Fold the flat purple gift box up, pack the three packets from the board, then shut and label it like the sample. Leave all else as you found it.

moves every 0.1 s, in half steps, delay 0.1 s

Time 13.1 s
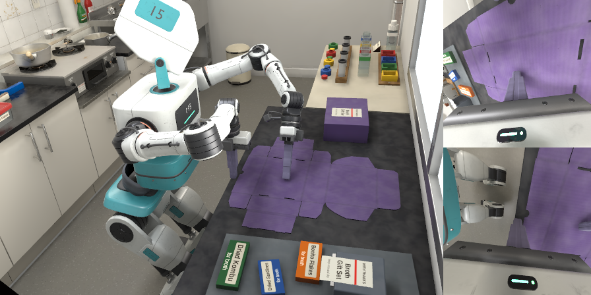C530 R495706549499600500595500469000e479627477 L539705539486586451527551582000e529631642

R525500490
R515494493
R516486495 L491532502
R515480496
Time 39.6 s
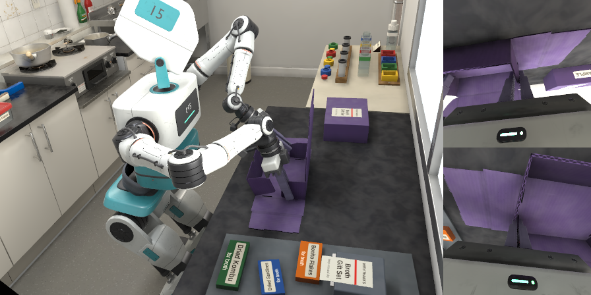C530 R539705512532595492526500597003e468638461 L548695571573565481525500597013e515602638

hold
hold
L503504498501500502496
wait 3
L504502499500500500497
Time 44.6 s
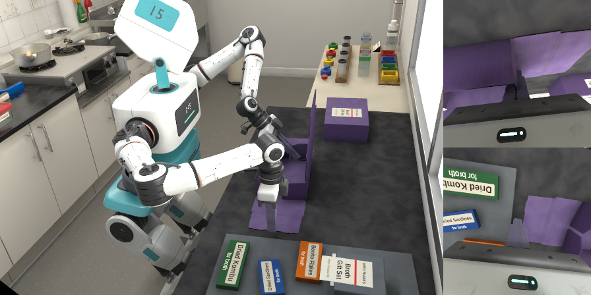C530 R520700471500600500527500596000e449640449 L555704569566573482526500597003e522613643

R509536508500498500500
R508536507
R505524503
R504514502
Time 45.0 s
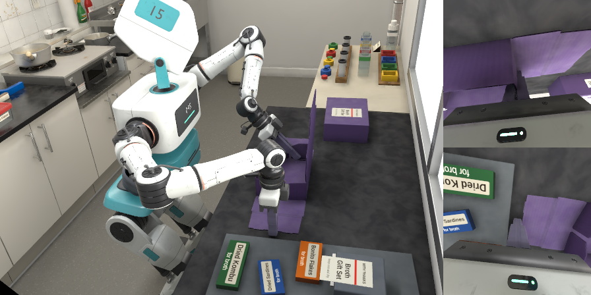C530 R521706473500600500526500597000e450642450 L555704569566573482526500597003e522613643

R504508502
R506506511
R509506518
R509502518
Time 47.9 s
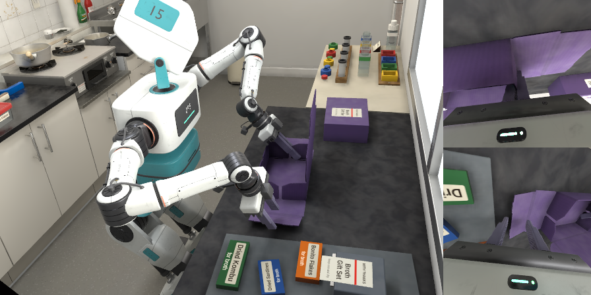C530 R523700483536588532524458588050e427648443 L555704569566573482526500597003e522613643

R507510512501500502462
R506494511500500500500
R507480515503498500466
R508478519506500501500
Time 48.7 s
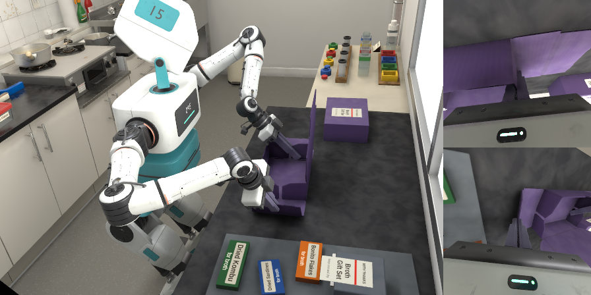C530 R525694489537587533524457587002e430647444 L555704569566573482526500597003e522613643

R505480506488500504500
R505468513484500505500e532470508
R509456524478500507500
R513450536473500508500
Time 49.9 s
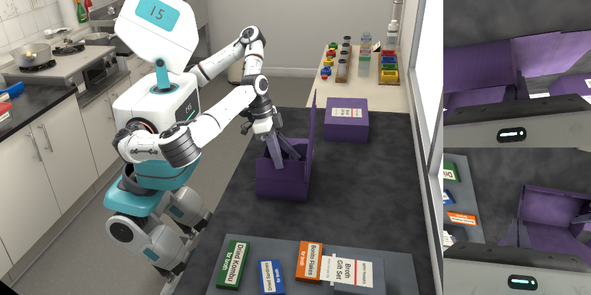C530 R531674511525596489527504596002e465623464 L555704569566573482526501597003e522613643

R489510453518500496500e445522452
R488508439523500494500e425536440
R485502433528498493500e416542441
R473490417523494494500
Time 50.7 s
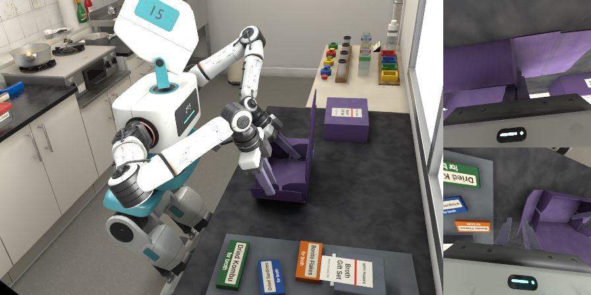C530 R521677481532593519519474595045e433639445 L555704569566573482526500597003e522613643

R504570489511498494515
R513546523505498491500
R520516545500498487510
R524486560496500485500e512488503
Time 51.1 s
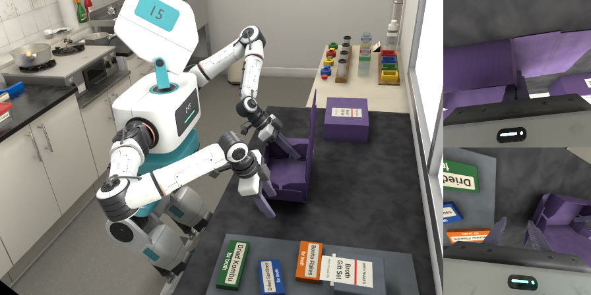C530 R522687484538589524515468594070e428644444 L555704569566573482526500597003e522613643

R525468564493500485500
R524466563493500485500
R522474554495500484500
R515486532
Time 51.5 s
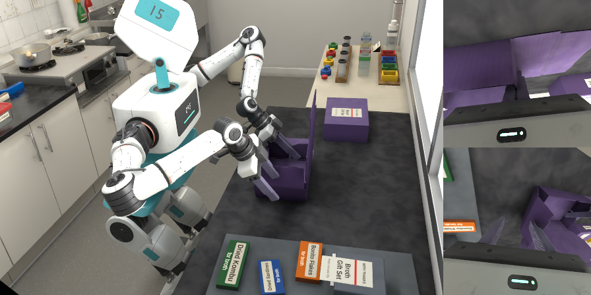C530 R526680498549585520512471595070e433641445 L555704569566573482526500597003e522613643

R509496511500500497500
hold
hold
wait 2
R503504498
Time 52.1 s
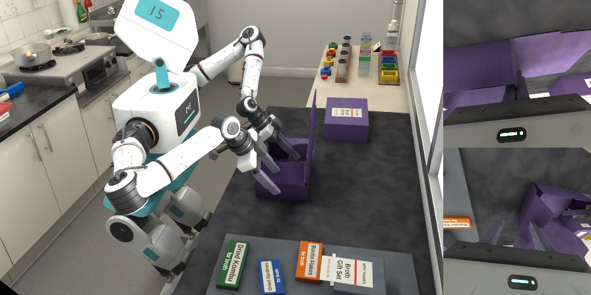C530 R527679499550584520511471595070e433640445 L555704569566573482526500597003e522613643

hold
hold
hold
R514502525499498493500
R527504550499498486500
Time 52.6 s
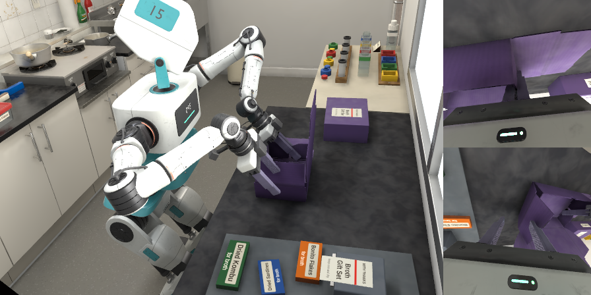C530 R527679499551584520511471595070e434640445 L555704569566573482526500597003e522613643

R534512557498498484500
R535524548496500485500
R536534540493502485500e536498510
R537538534490504485500
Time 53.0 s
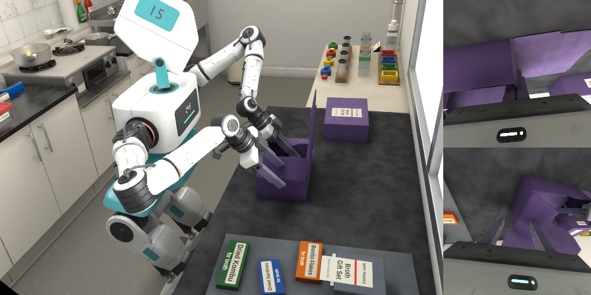C530 R533682511561578518507473596070e441640447 L555704569566573482526500597003e522613643

R538540523487506487500
R537544514485510487494
R534546504482514486500
R529544495480516488483
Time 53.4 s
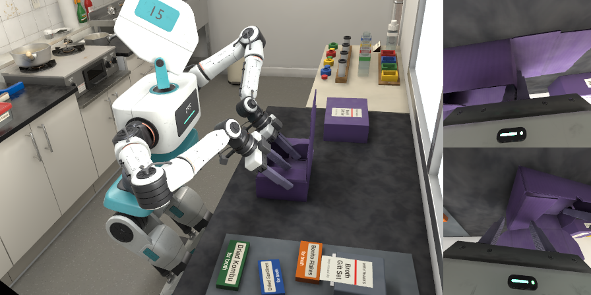C530 R540689516570571507510482598070e452642450 L555704569566573482526500597003e522613642

R525540486480516488500
R521536481480516488467
R515528480481518489500
R510522477483518491467
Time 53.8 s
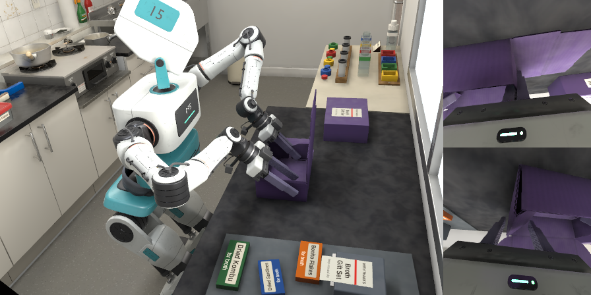C530 R544697514576564488520494598043e461646455 L555704569566573482526500597003e522613642

R504512479488512491500
R500506484494504492490
R500506484498502497490
R503506490498502501492
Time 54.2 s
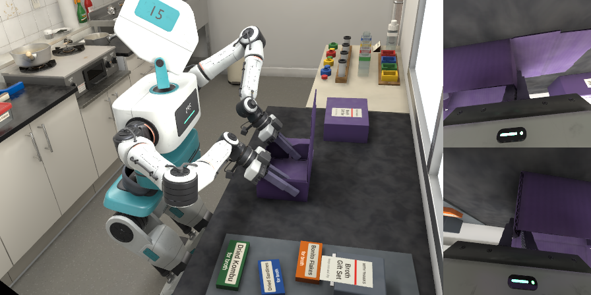C530 R545698511580557479526499597016e463648456 L555704569566573482525500597003e522613642

hold
R505504493498502501495
hold
hold
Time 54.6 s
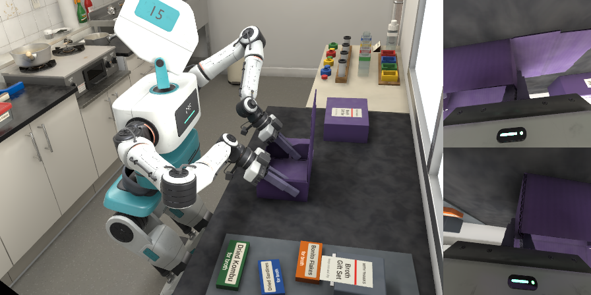C530 R544698510579557479526500597011e462648456 L555704569566573482525500597003e522613642

R503514495
R503524495
R505534496
R505546496
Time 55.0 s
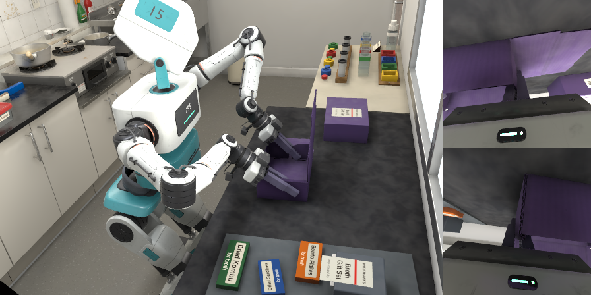C530 R544698510580556479526500597010e462649456 L555704569566573482525500597003e522613642

R505558496
R503562498
R503558498
hold
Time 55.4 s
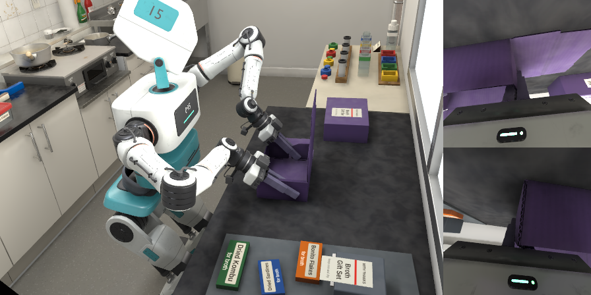C530 R544700510580556478526500597010e462650456 L555704569566573482525500597003e523613642

R505546496
hold
hold
R508534497 L503520500
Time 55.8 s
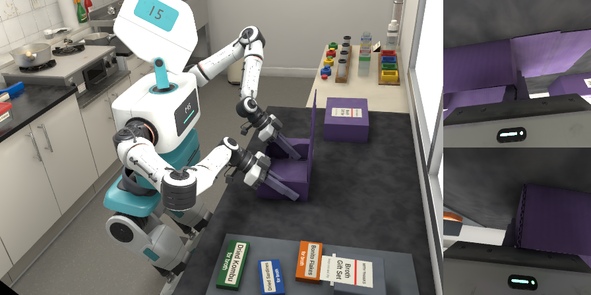C530 R544702510579558479526500597010e463650456 L555704569566573482525500597003e522613642

R508528497500502497497 L502508499501500504513
R506526495500502497505 L502504499
hold
hold
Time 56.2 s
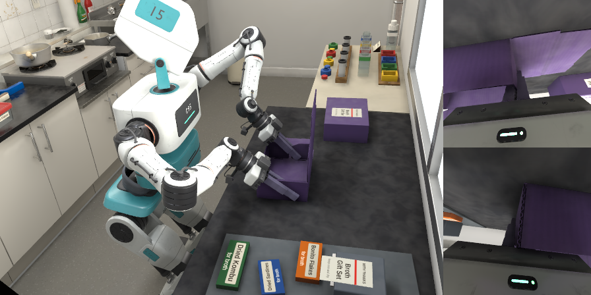C530 R544702510578558479526500597009e462650456 L555704569566573482526500597016e522613642

L504498499502498506500
L507462502509500524500e494496535
L505422506513502543500e494504558
L502410522515502555500e494504553
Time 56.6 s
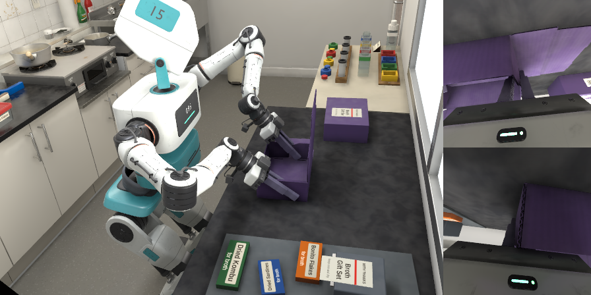C530 R544702510578558479526500597009e462649456 L556700569560578485525499597016e522613645

L496424541515504555500e492500539
L493462579510504545500e489510557
L495504613509502534495e486526582
R508526497498502497500 L506540625509500528500e489540580
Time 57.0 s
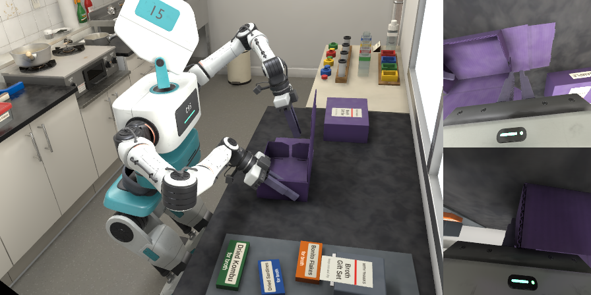C530 R544702510578559479526500597009e462649456 L555684583524597493527501596016e519616662

L517560616509500528500e492546565
L527574609509500528500e497548548
L528574597509500524500e500544533
L518548559505500513497
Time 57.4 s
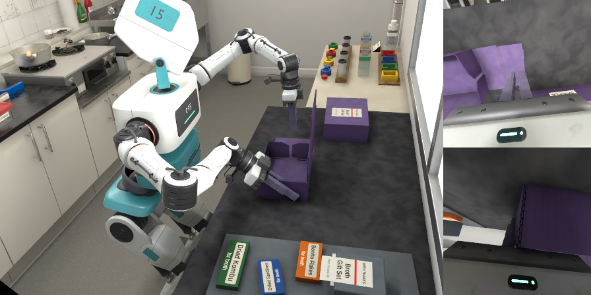C530 R544702510578559479526500597009e462649456 L558697608504600498527501596011e517626674

L509518521504500505500
L504502499503500500497
L503502498
hold
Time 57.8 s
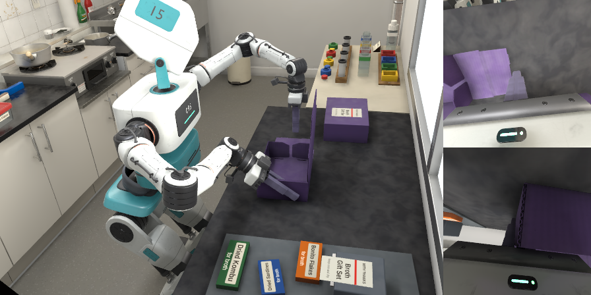C530 R544702510578559479526500597009e463649456 L559700613500600500527500596000e517627675

hold
L501520494500498500500
L497536490500496500500
L497536492
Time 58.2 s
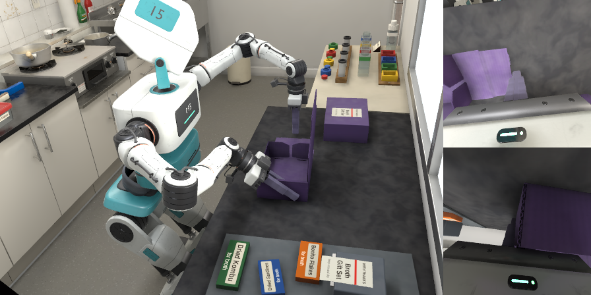C530 R544702510578559479526500597009e463649456 L559704612500600500525500597000e518628674

L500524497
L502514499
L502506496
L500506487
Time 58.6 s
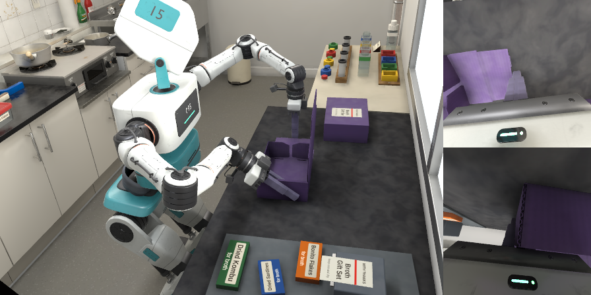C530 R544702510578559479526500597009e463649456 L558706612500600500525500597000e519629674

L497506477
L497502480
L498496481
L498486481
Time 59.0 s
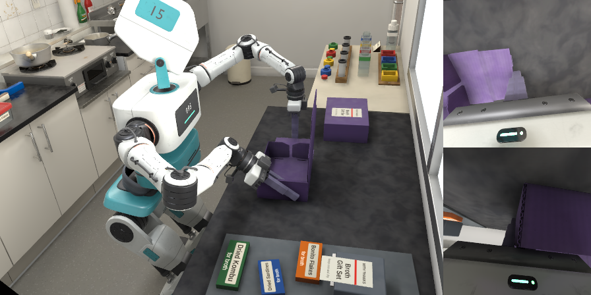C530 R544702510578559479526500597009e462649456 L558706610501600502525498597000e519628673

L496478482
L496472478496500501500
L495466474e498480491
L493460468e499476486
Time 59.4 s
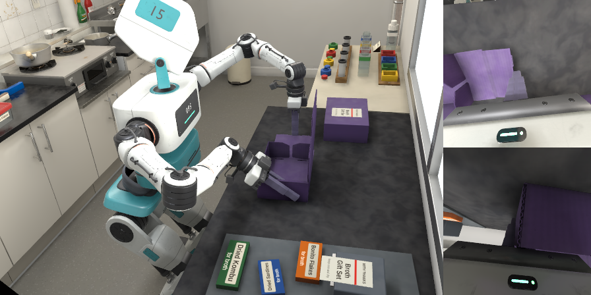C530 R544702509578559479526500597009e462649456 L558700609501600502525498597000e519626671

L490460462
L487464451
L490472455494500502500
L502488499488500504500
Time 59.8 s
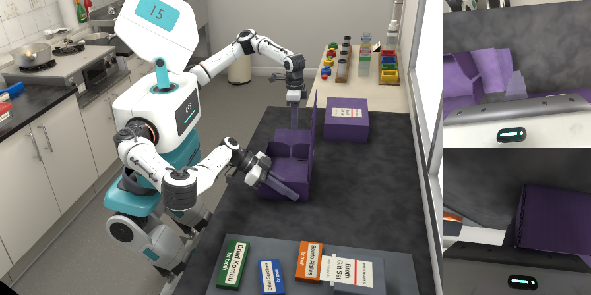C530 R544702509578559479526500597009e462649456 L556692603501600501525499597000e519622668

R504526499 L514502547477500503540
L512498539460496491540
L503488500452494477540
L500490487468496482540
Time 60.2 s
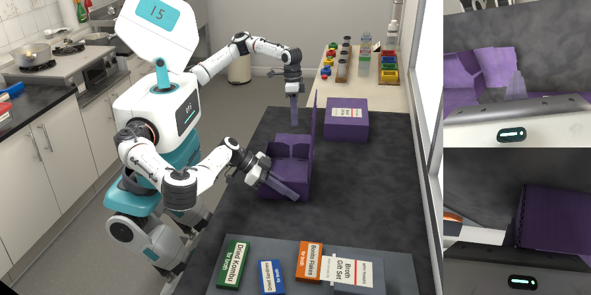C530 R544702509578559479526500597009e462649456 L557690607508597475524522595000e510630686

L501498492489498493540
L502502496500500500537
hold
hold
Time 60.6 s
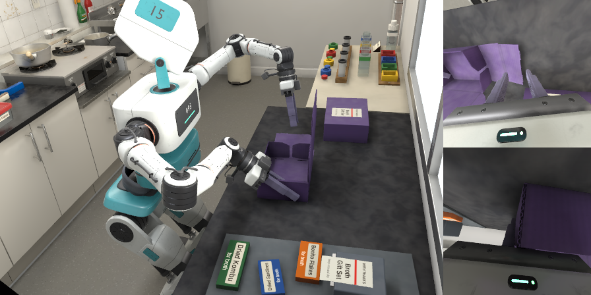C530 R544702509578559479526500597009e462649456 L557689607512595471524526594050e508631689

hold
L503536488482498496500e483520524
L501564479468498495500
L497560477472498497500
L496540472484500500480
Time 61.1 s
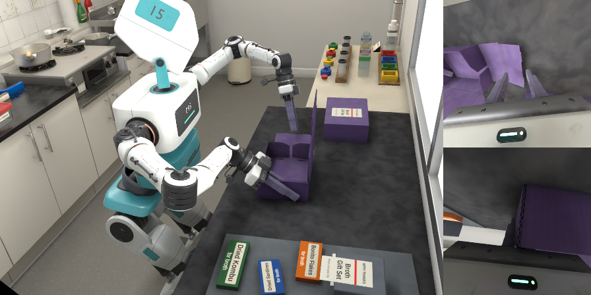C530 R544702509578559479526500597009e462649456 L557697604514589458524538589050e504638694

L496524475
L498510484498500501462
L497492487
L495480484498500501481
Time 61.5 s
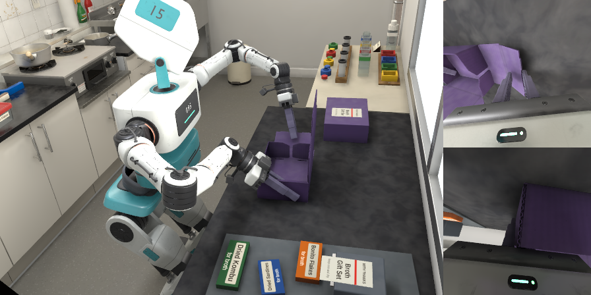C530 R544702509578559479526500597009e462649456 L556700600515587453524543587016e505638694

L495482481497500502500
L497492487498500504500
L499496493504502502500
L498494491512502499500
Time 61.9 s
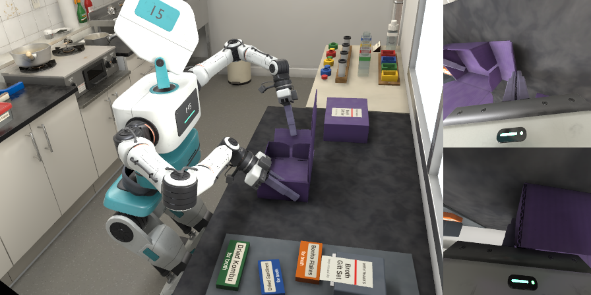C530 R544702509578559479526500597009e462649456 L555695596514585450523547585002e506637693

L498488491513502497500
L497480490512502499500
L495466484516502498500
L493456475523502494500e525442447
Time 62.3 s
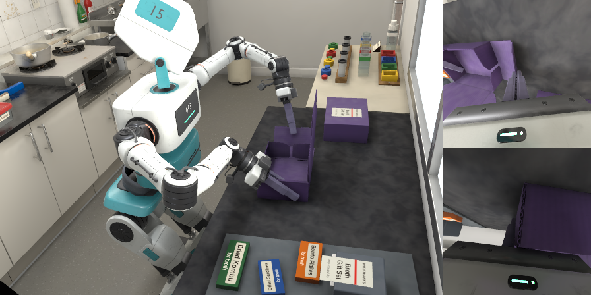C530 R544702509578559479526500597009e462649456 L555691595516589458524538589002e509632688

L489448460528502493500
L486446450529502495500
L482452438528502493500
L480462432528502493500
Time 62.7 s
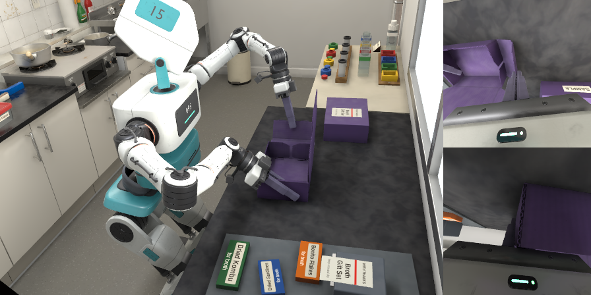C530 R544702509578559479526500597009e462649456 L552680586522595479525516595002e516616669

L480474429526502495500
L482484435522502496500e504456398
L489494460
L496500488500502500516
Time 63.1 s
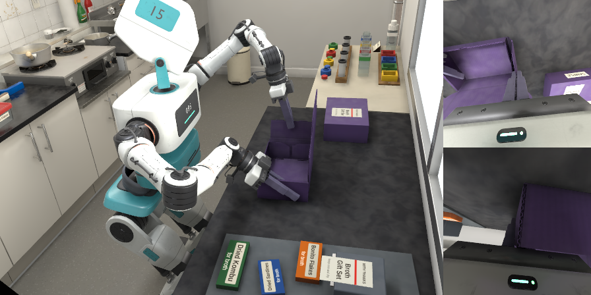C530 R544702510578559479526500597009e462649456 L549674573526596497526496597002e517607648

L506506521490502503500
L513510543484502505500
L518508559476502509500
L521500565472502509500
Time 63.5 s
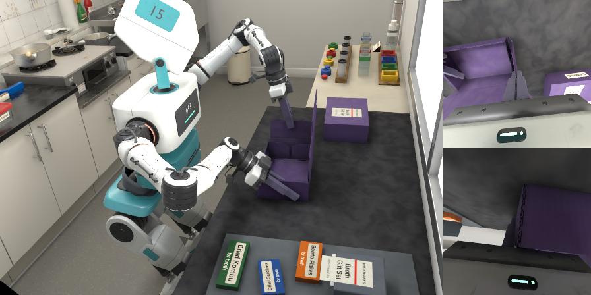C530 R544702510578559479525500597009e462649456 L550675579524596489526504596017e517612663

L521488582478506507500e465548614
L519482599485510504512e455546604
L520510591485510504500e458556592
L521548572484508505515
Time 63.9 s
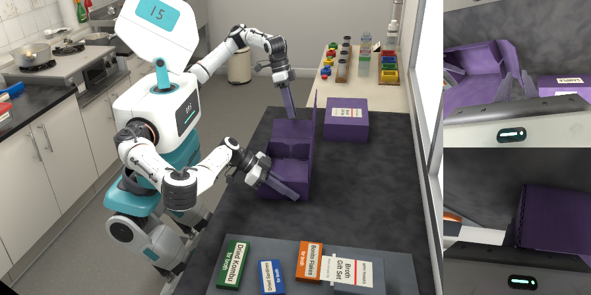C530 R544702510578559479525500597009e462649456 L554673598520594472531521593030e508624686

L516570540487504503500
L508570507487502500515
L499546473491502495500
L493514452493502491510
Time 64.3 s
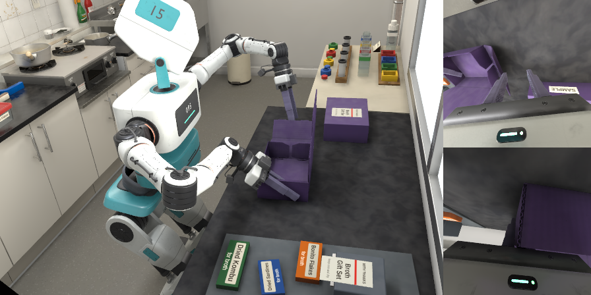C530 R544702510578559479525500597009e462649456 L556686604517590461534532589060e504634693

L486484437496500485500
L485468433498498484500e516466472
L487466434496500482500e513462472
L488472443496500482500e513472475
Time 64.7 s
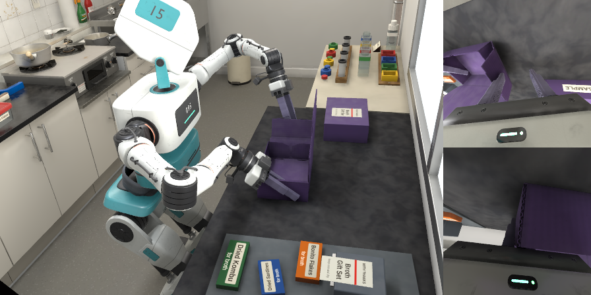C530 R544702510578559479525500597009e462649456 L553682591528587459537530588070e507628688

L494484467
L500494487
hold
hold
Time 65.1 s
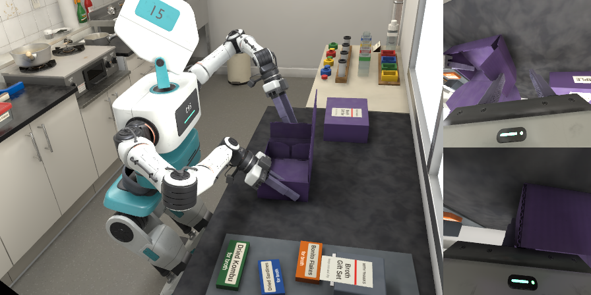C530 R544702510578559479526500597009e462649456 L551679585533584458539529588070e509626686

L498502468495500494500
L493504439492500486500
L494512431493500485500
L502522440496500485500
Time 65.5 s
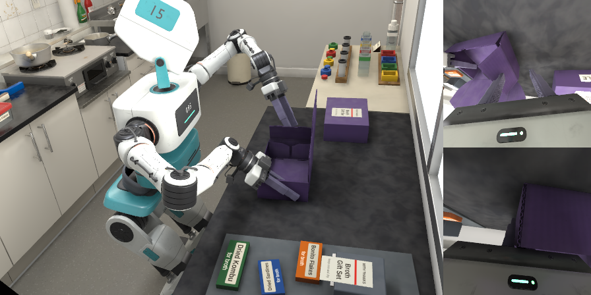C530 R544702510578559479526500597009e462649456 L550679579537581455541529587070e511625683

L509532450500498484500e527486451
L514538453502496483500e530488444
L519540460502494480500e530496438
L524542469505492481494
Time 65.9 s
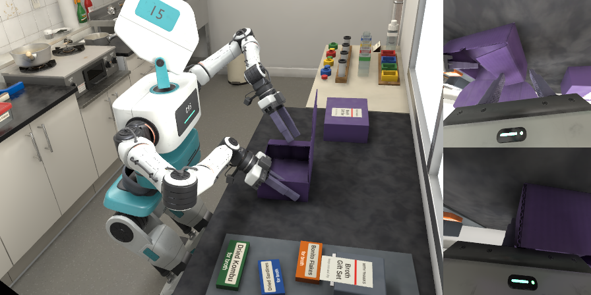C530 R544702510578559479526500597009e463649456 L551684568548576455543525587070e517622672

L527544479508488478500
L527542489510484477483
L526540497511482479500
L527534505511482479475
